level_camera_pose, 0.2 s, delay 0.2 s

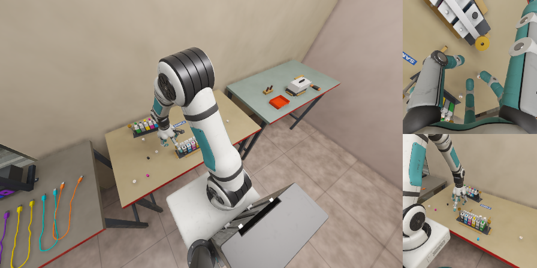R -203 733 466, 1 100 1, -89 1 -46, 43, tips 0 -30 147, 109 -35 133, 17 24 147, -17 24 147, -112 -36 130. Base. Camera 861, 0 82 58, 100 0 0
R449683366501600501411501454043t500500500i500500500m500500500r500500500l500500500 B500500500

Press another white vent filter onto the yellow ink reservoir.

R426694362500600501404500473043i504499496r500500499l499500499
